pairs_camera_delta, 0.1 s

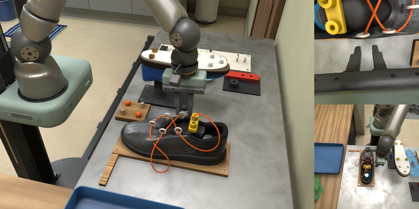R 77 18 852, 4 83 55, -97 -10 23, 22. Camera 649, 1 -77 -64

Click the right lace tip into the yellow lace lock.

position x=+0 y=+0 z=-2 rotation rx=-0.5 ry=-2.6 rz=+3.1
